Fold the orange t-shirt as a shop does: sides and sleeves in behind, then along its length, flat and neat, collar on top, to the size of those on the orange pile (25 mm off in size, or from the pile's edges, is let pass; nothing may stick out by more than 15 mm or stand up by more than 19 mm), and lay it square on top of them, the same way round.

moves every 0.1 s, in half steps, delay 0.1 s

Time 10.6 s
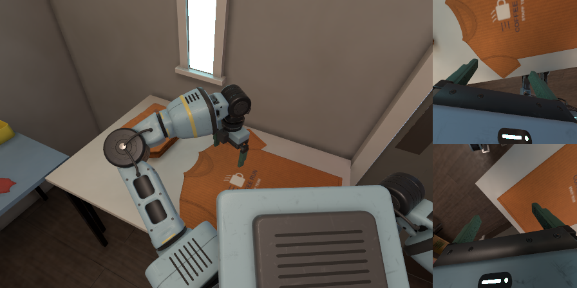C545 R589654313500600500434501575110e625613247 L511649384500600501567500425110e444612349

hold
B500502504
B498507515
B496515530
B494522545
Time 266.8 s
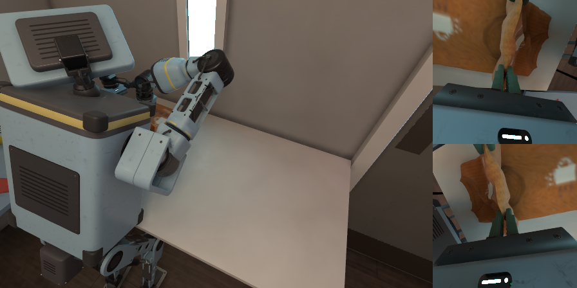C545 R418676452474596502546510588007e498593423 L390675466511598483454489412007e308632482

hold
hold
hold
hold
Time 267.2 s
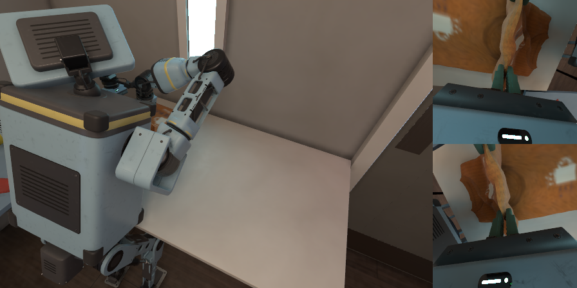C545 R418676452474596502546510588007e498593423 L391675466511598483454489412007e309632482

R502502504 L502502504
R506504510 L506504510
R508506514 L508506514
R510508515 L510508515
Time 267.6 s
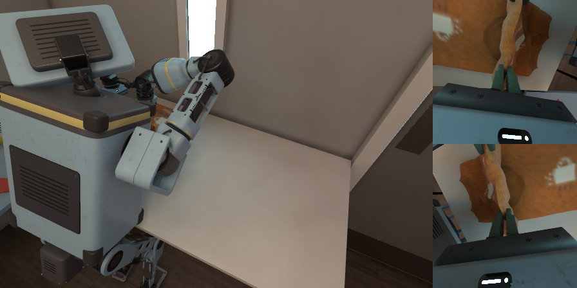C545 R418676453474596502546510588007e498593424 L391675467511598483454490412007e309632482

R511510518497500501500 L509510517497500501500
R511510520 L511510520
R511512525 L514512524
R513512526 L515512527
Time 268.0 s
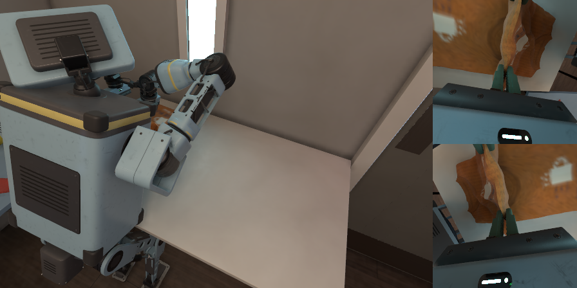C545 R420679456473596501546512588007e500596425 L393678471510598481454488412007e311634483

R515514527499500502500 L516514528499500502500
R515514529 L516514528
R517516530 L518516529
R517514530497500501500 L517516530498498499500
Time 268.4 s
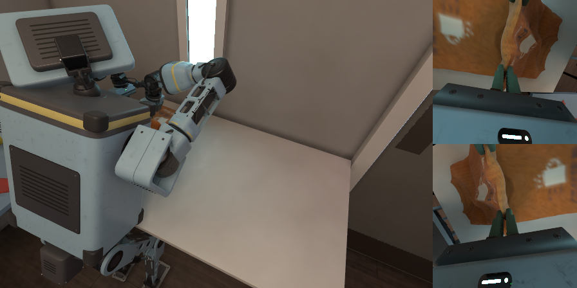C545 R424682462473596501546513588007e501601426 L397681477509598481454487412007e315636485

R515514529 L515514529
R515516529 L515514529499500502500
R515516529500500500500 L515516529
R517516530 L518516529e522502506
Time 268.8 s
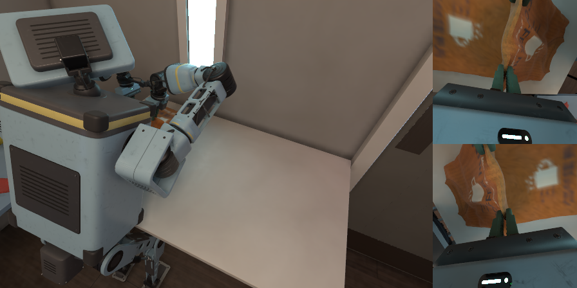C545 R427685469472596499546514588007e502606428 L400684483509597480455486412007e319637486

R517514530499500502500 L515516529498500499500e520502505
R515514529 L515514529e520502505
R515516529 L515516529
R515516529498500499500 L517516530499500502500
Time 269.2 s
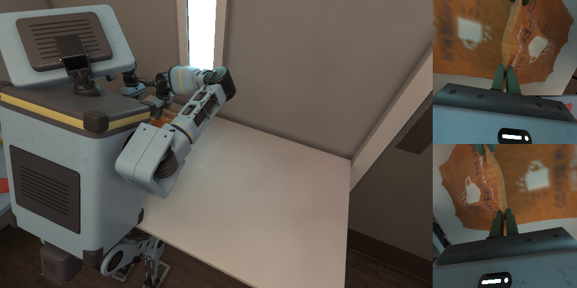C545 R430688475471596498545515588007e502610429 L403687489509597478454485412007e323638487

R515516529 L515516529
R514516531499500502500e491512508 L515516529
R515514529e490514510 L515516529500500500500
R515514529 L517514530
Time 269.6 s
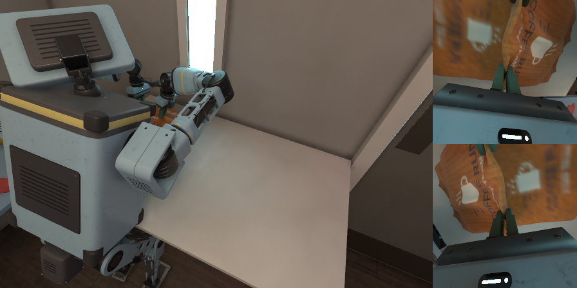C545 R434692482471596497545516588007e501614431 L407691496508597477455483412007e328640488

R515516529500502500500 L516514532
R516516532 L514516531
R516514532 L514514531
R516514532 L517514530501500498500
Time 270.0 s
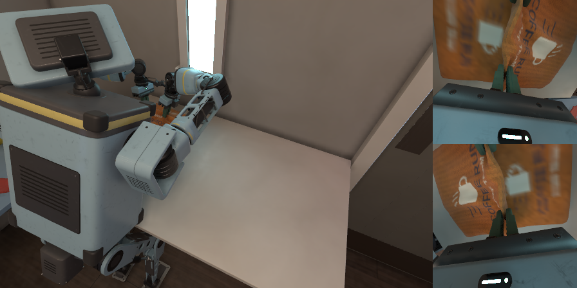C545 R437695489471596497546517587007e499619433 L410694503508597477455483413007e334641488

R514514531503500499500 L516514532
R514514531 L516514532503500499500
R516514532 L516514532
R516514532 L514514531503500499500
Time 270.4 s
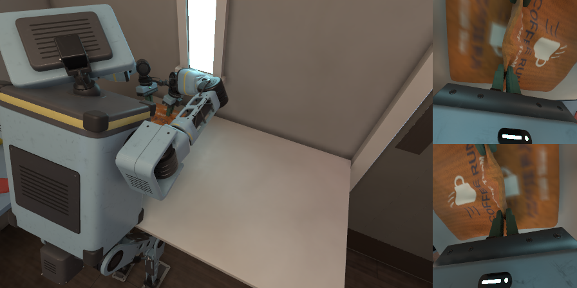C545 R440698495471596497546516588007e496623435 L413697510508597478455484412007e340642488

R513512533504500498500 L514514531
R513512530 L513512530504500498500
R512512528 L513512526
R511510525503502499500 L511510525504500498500
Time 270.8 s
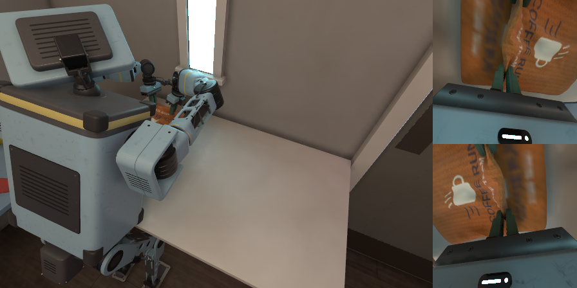C545 R444701502472596499546514588007e492627437 L416700516509597479454485412007e345644488

R510508522504502498500 L510508522
R508506518504500498500 L508506518503500499500
R506506513 L508506514
R505506512 L506504513
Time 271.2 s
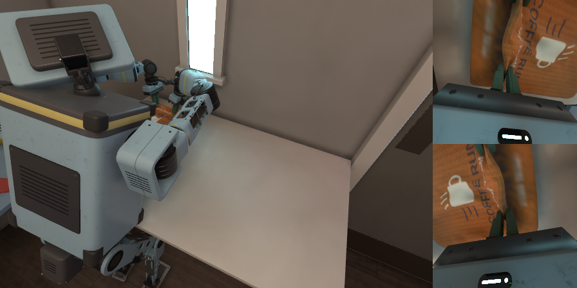C545 R446703507473596500546512588007e489630438 L418702521510598481454487412007e350644488

R502504508
R501500503 L501500503
L500500500
hold
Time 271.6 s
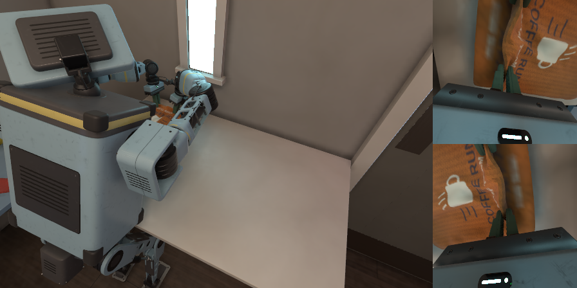C545 R446704509473596500546512588007e488631439 L419703523510598481454487412007e352644488

hold
hold
R502502504 L501502503
R504502505 L499502506
R506504506 L500502509
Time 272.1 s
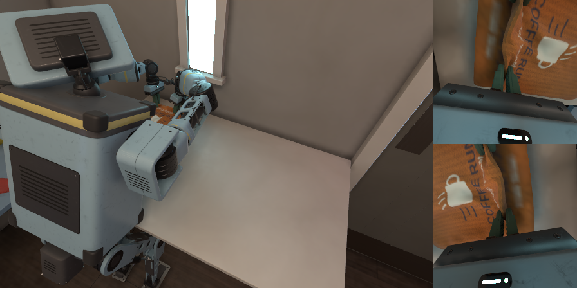C545 R447704509473596501546512588007e488631439 L419703523510598481454488412007e352644488

R508504507 L500502512
R508504507 L500504512501500498500
R507506508 L500506512
R508506509 L499506513
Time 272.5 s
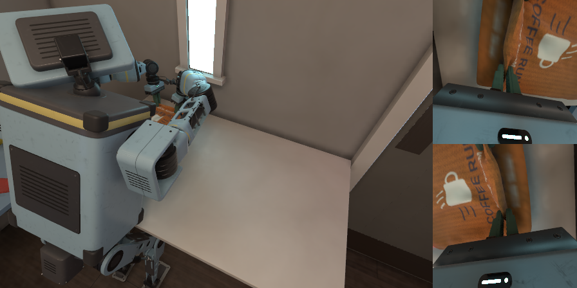C545 R448705510473596501546512588007e487632439 L419704525510598481454488412007e353645487

R508506509502500501500 L504504514
R507504511 L504504514503500499500
R507506511503502499500 L504506514
R507506511 L502506513
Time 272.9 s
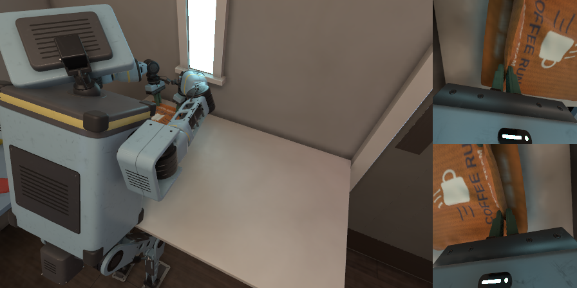C545 R450706512473596501546512588007e485634439 L420705528511598482454489412007e356645487

R507506511501500498500 L505506512503500499500
R507506511501500498500 L505506512
R505506512504500498500 L505506512
R506506513 L505506512503500499500
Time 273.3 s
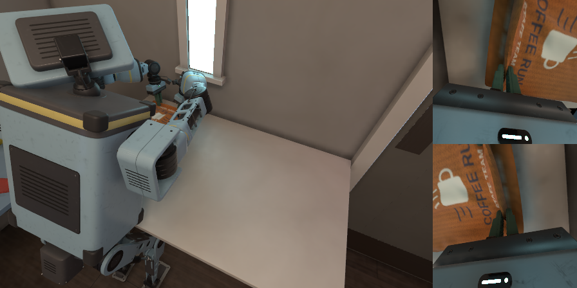C545 R451707515474596503546510588008e483636440 L420706531511598483454490412007e359645486

R507506511 L505504512
R504506509 L503504511
R503504506501500498500 L504504509
R502504504 L502502505503500499500
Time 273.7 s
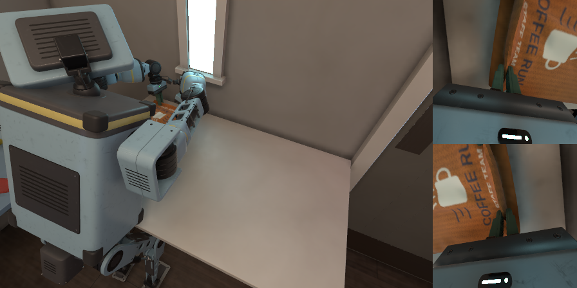C545 R452708517474596503546509588008e480637441 L421707533512598484454491412008e362645486

L501502503
hold
hold
hold
R502500505503500499506 L500498504500502500506
